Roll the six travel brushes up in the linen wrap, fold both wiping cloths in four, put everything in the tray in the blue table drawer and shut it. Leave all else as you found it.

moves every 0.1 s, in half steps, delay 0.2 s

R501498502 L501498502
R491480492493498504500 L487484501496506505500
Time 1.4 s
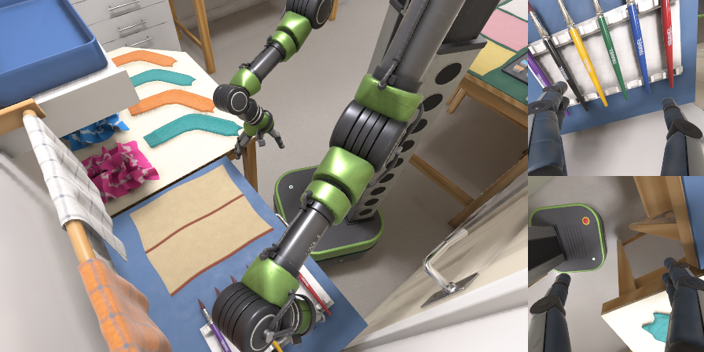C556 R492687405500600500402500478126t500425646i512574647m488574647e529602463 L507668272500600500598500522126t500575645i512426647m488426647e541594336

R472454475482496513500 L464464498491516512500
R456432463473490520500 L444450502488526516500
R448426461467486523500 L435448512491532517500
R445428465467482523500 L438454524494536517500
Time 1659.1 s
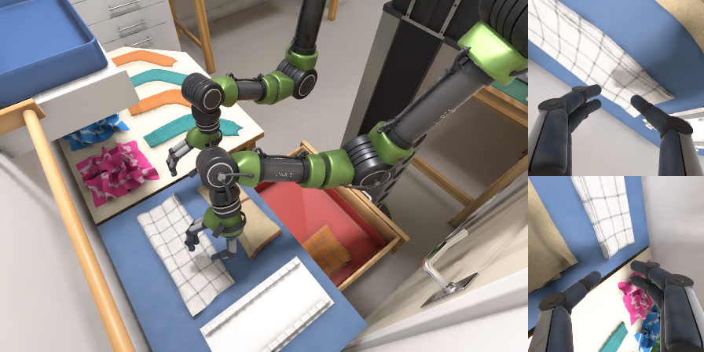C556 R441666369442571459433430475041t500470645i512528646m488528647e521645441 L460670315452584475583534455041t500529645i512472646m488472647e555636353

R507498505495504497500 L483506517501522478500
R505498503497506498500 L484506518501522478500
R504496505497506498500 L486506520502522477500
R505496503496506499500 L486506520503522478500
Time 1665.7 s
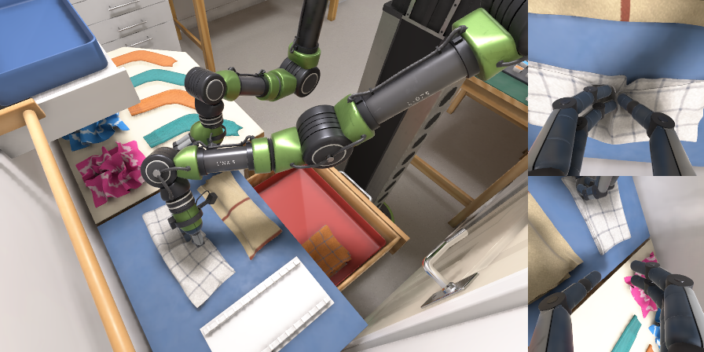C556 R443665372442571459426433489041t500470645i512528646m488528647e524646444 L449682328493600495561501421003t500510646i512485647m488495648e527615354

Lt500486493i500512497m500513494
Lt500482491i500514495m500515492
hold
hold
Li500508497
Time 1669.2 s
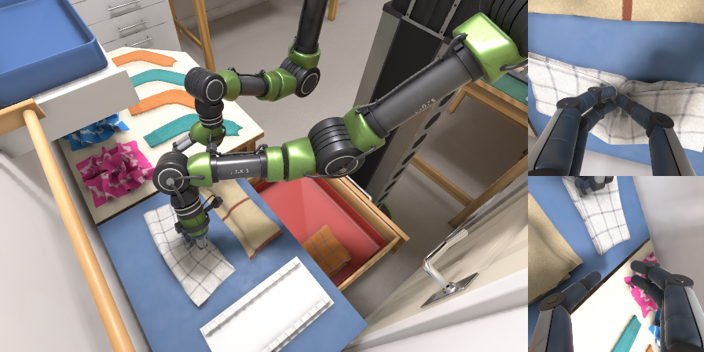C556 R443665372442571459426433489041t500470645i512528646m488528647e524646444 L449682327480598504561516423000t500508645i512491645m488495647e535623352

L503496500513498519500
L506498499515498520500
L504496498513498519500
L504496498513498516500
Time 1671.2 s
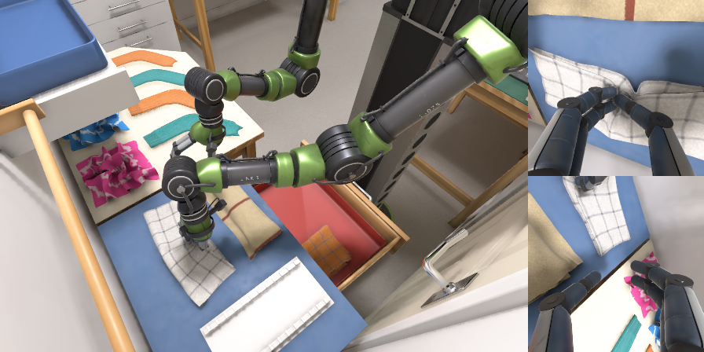C556 R443664372442571459426433489041t500470645i512528646m488528647e524646444 L449682327474596509560524424000t500506644i512492645m488495647e539626351

L500500503487502481500
L500502503487502481500
L502502501488500482500
L502502501490500486500
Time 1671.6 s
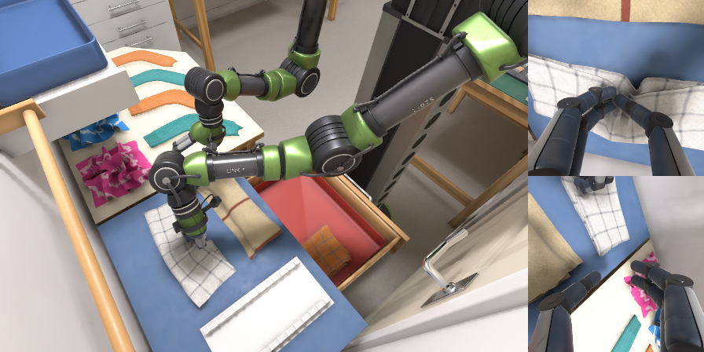C556 R443665372442571459426433489041t500470645i512528646m488528647e524646444 L449682327486599502561510421000t500506644i512492645m488495647e533621352

L502502501493500490500
hold
hold
hold
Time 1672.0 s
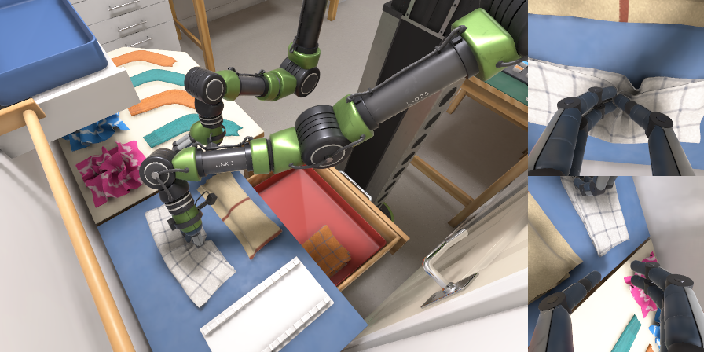C556 R443664372442571459426433489041t500470645i512528646m488528647e524646444 L449683328495600496561500421000t500506644i512492645m488495647e526614353

Lt500486493i500506497m500515493
Lt500495496i500499499m500505496
Lt500514501i500485502m500486500
Lt500525501i500476502m500478499
Lt500529502i500475502m500477500
Lt500525500i500478501m500477500
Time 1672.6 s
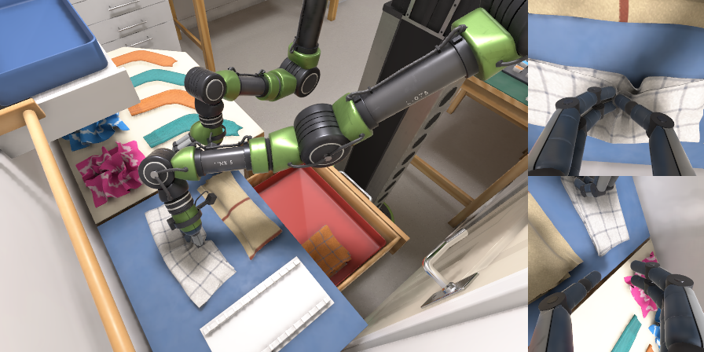C556 R443665372442571459426433489041t500470645i512528646m488528647e524646444 L449683328495600496561500421000t500508643i512490644m488494646e526614353

Lt500518500i500482501m500488501
Lt500512499i500486501m500494500
Lt500504500i500494501m500501500
Lt500491499i500505500m500506499
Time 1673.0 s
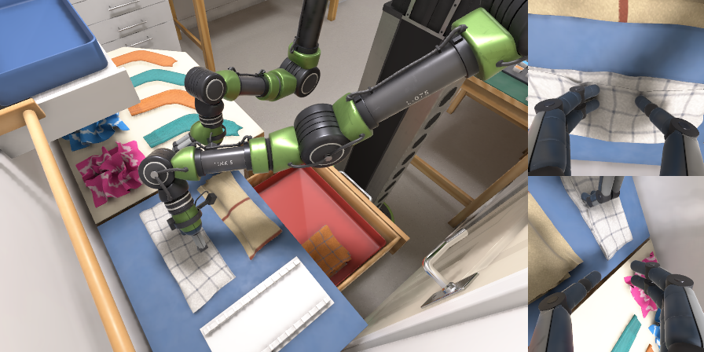C556 R443664372442571459426433489041t500470645i512528646m488528647e524646444 L449683327495600496561500421057t500540645i512466646m488467647e526614353

Lt500482498i500513499m500511498
L504502501t500477496i500517498m500514497
Lt500484497i500514498
Lt500492499i500509499m500506499
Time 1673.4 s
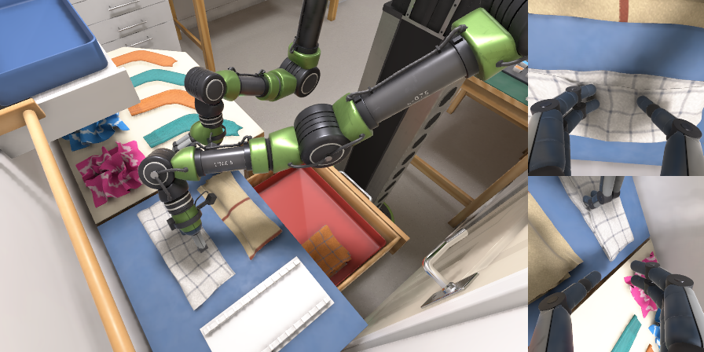C556 R443664372442571459426433489041t500470645i512528646m488528647e524646444 L449683328495600496561500421049t500535644i512467646m488472646e526614353

Lt500513504i500488503m500487503
Li500484503m500486503
Li500482503
Li500485502
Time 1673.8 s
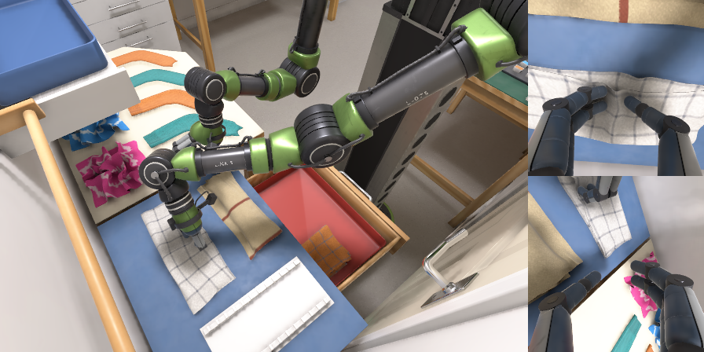C556 R443664372442571459426433489041t500470645i512528646m488528647e524646444 L449683328495600496561500421026t500522643i512479644m488479645e526614353

Lt500503500i500488502
Li500490502
Lt500502500
Lt500501500
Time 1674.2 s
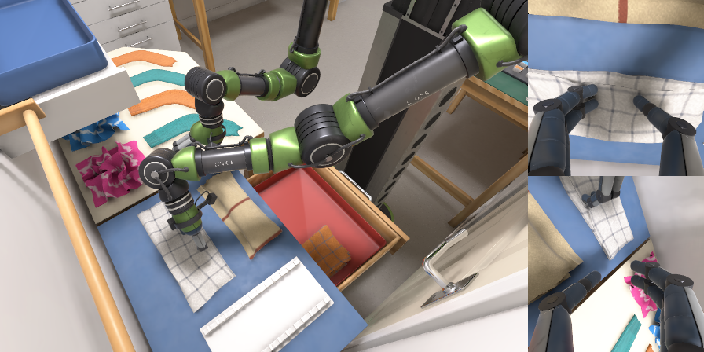C556 R443664372442571459426433489041t500470645i512528646m488528647e524646444 L449682327495600496561500421051t500534645i512465647m488468647e526614353

Lt500499500i500495501
Li500496501
Li500497501
Li500498501
Li500499500
Li500499500
Li500500501
Li500501501
hold
Li500501500
Lt500503500i500498500m500496500
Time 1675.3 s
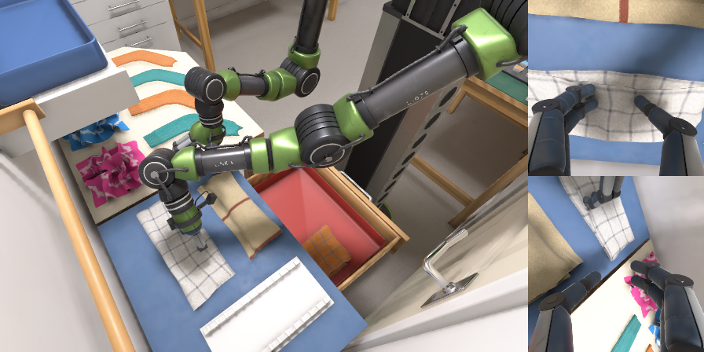C556 R443664372442571459426433489041t500470645i512528646m488528647e524646444 L449682328495600496561501421052t500534645i512464647m488468647e526614353

L503502500
L503498500498498499500
L503494500500496500500
L503490502500494500500
L500488503500492500500
L498486506i500501500
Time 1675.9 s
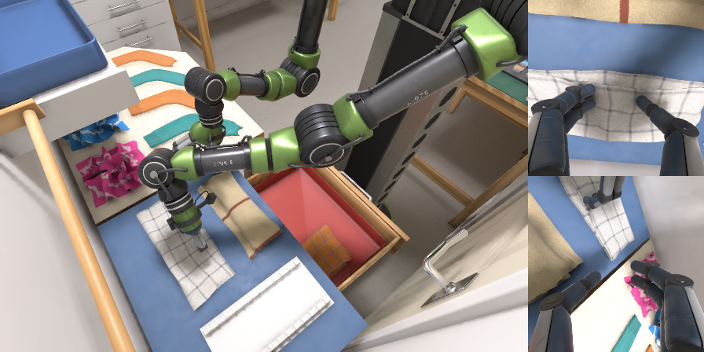C556 R443665372442571459426433489041t500470645i512528646m488528647e524646444 L449682328495600496562500422057t500537645i512463647m488464647e526614353

L494490508500496500500
L492494511
L492498511
L495502511
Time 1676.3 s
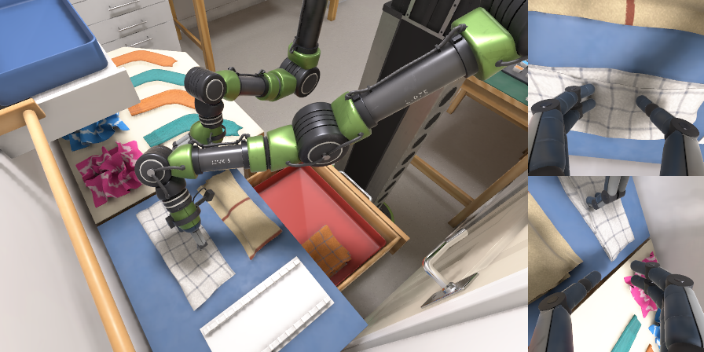C556 R443664372442571459426433489041t500470645i512528646m488528647e524646444 L448681328495600496565500424057t500537645i512463647m488464647e525612353

L497506508
L499508504
L500510503
L502512501
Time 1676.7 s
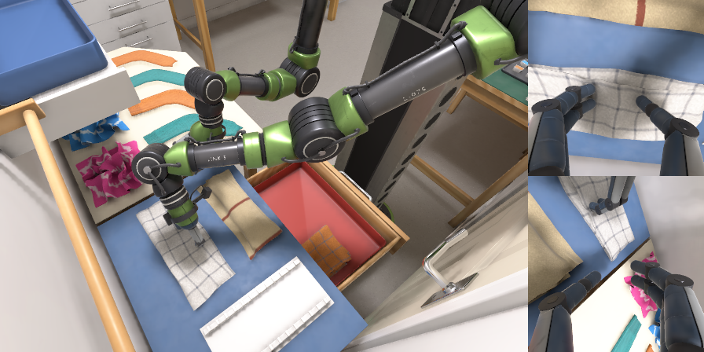C556 R443665372442571459426433489041t500470645i512528646m488528647e524646444 L447681330495600496565500424057t500537645i512463647m488464647e523610354

L502510501
L503510500
hold
hold
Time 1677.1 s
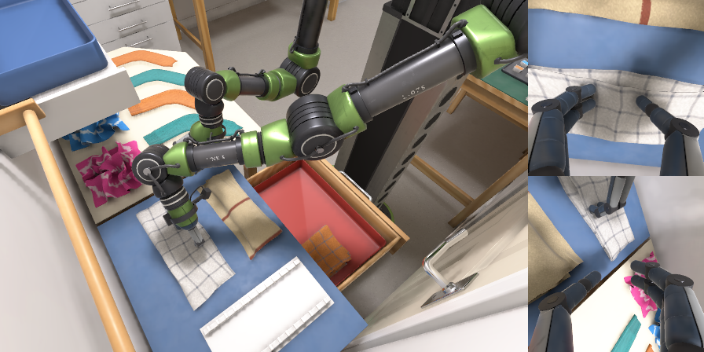C556 R443664372442571459426433489041t500470645i512528646m488528647e524646444 L446683331495600496565500424056t500537645i512464646m488464647e522608354

Li500498501
hold
L506508499
hold
hold
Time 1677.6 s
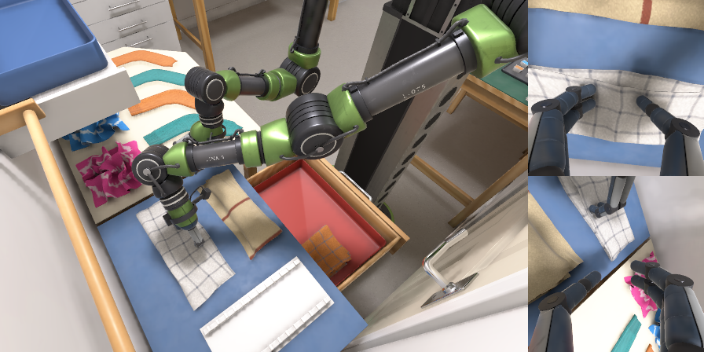C556 R443664372442571459426433489041t500470645i512528646m488528647e524646444 L446683331495600497565501424057t500537645i512465646m488464647e521608354

Lt500496500i500503501m500504500
Lt500488500i500511501m500512500
Lm500512500
Lt500488500i500512500m500511500
Lt500495500i500505500m500505500
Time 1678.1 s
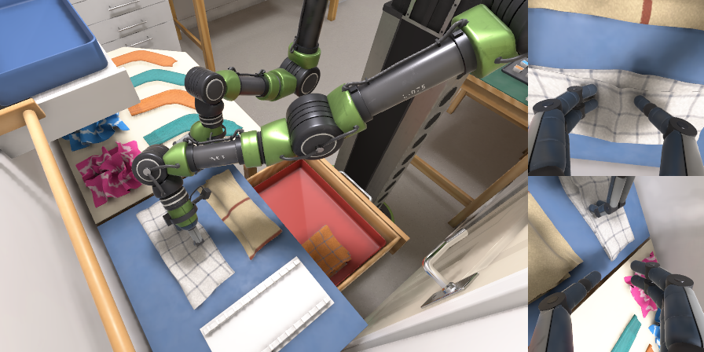C556 R443664372442571459426433489041t500470645i512528646m488528647e524646444 L446683331495600497565501424046t500532645i512468646m488470647e521608354

Lt500496500i500505500m500504500
Li500504501
hold
Lt500494499i500503500m500505499
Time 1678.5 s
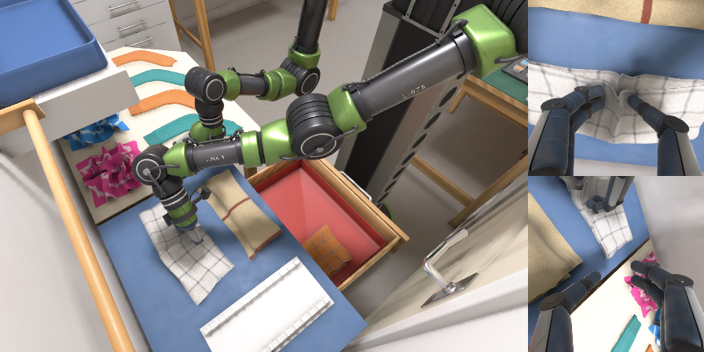C556 R443664372442571459426433489041t500470645i512528646m488528647e524646444 L446683331495600496565501424030t500524645i512476646m488478647e521608354

Lt500488496i500507498m500510497
Lt500487496i500509498m500511497
Lt500493498i500506499m500506498
Lt500499501i500502501m500501500
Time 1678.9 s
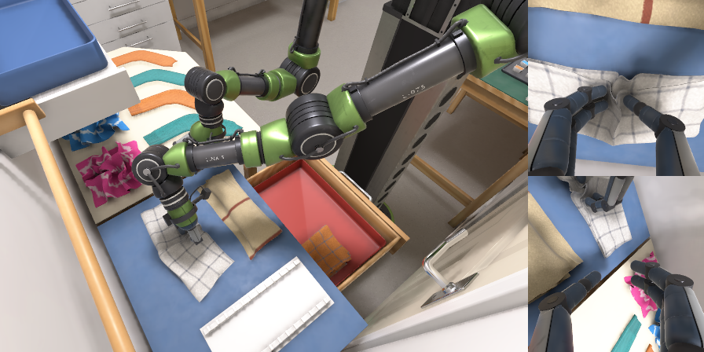C556 R443665372442571459426433489041t500470645i512528646m488528647e524646444 L446683331495600497565501424013t500514642i512482644m488486645e521608354

Lt500502502i500499502m500499501
Lt500503502i500498502m500498502
hold
Lt500503501
hold
Li500497502
hold
Lt500503502m500499501
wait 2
Lt500502501
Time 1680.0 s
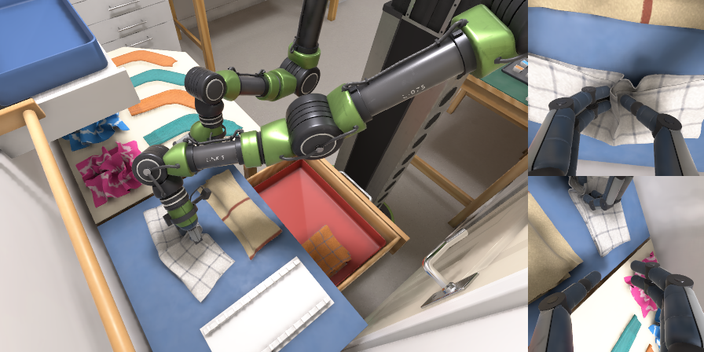C556 R443664372442571459426433489041t500470645i512528646m488528647e524646444 L446683331495600496565500424012t500514644i512484645m488487646e521608354

hold
hold
Lt500499500i500500501m500502500
Lt500494498i500504500m500506498
Lt500489495i500508498m500510496
Lt500488495i500509498m500510496
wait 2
Li500506498
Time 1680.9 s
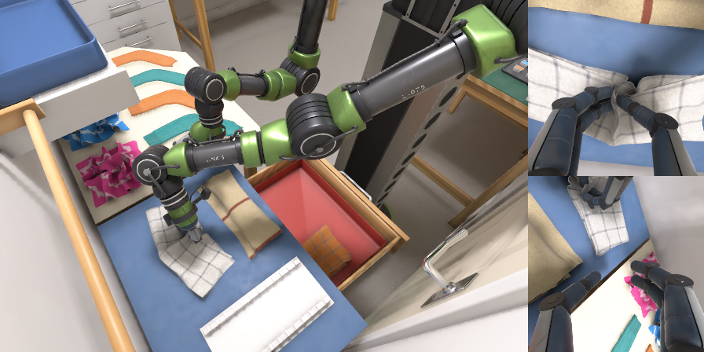C556 R443664372442571459426433489041t500470645i512528646m488528647e524646444 L446683331495600496565500424002t500508642i512488644m488491645e521608354

Lm500508497
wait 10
L506502499500500503500
L506500499
L506496499504500505500t500492497
L506490499505500506500
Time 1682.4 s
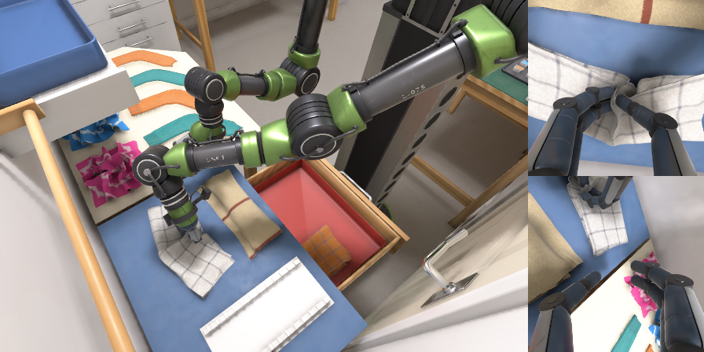C556 R443664372442571459426433489041t500470645i512528646m488528647e524646444 L446683331495600496565501424000t500508642i512489644m488492645e522609354

L504490498509500511500
L504490498511498515500
L504492498512498518500i500506498
L506494499512498518500
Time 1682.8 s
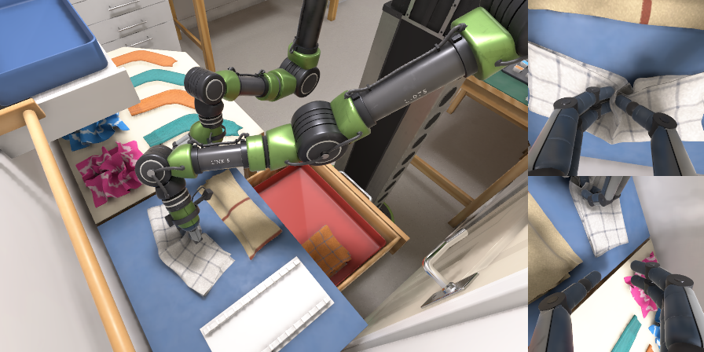C556 R443664372442571459426433489041t500470645i512528646m488528647e524646444 L446682331491600499565506424000t500507642i512490644m488492645e525613354

L506496499512498518500
L506496499514498518500m500508497
L504496498514498518500
L504498498513498519500
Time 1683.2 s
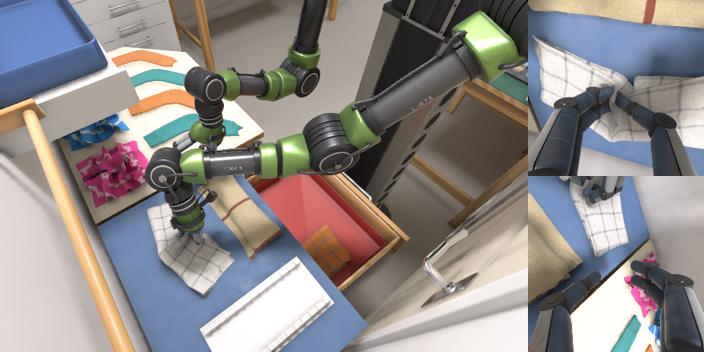C556 R443664372442571459426433489041t500470645i512528646m488528647e524646444 L446681330480598506565518426000t500507642i512490644m488492645e532620352

L503498500512498518500
L504498498512498518500
L504498498513498516500
L504498501513498516500
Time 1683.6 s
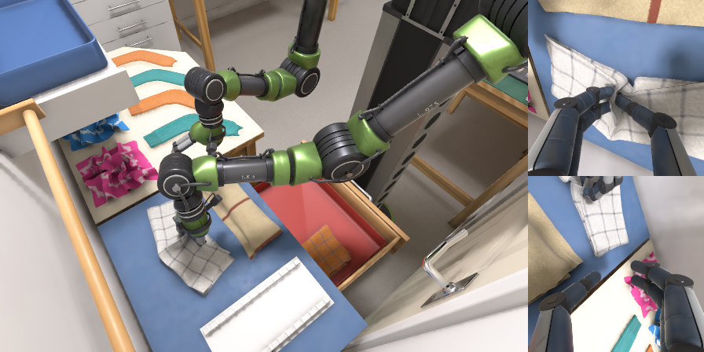C556 R443664372442571459426433489041t500470645i512528646m488528647e524646444 L446681330469594514563532429000t500507642i512490644m488492645e538625351

L504498501510500514500
L503498500506500509500
L503498500504500505500
hold
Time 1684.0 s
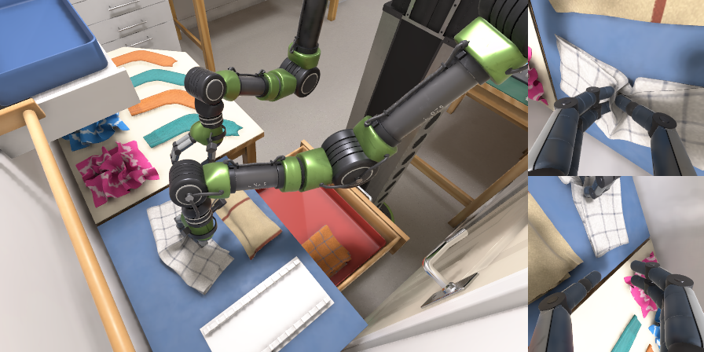C556 R443664372442571459426433489041t500470645i512528646m488528647e524646444 L447681330459589520560543432000t500507642i512490644m488492645e543629350

hold
hold
R499498494498504499500t500495500i500505500m500505500
R496498488496508495500
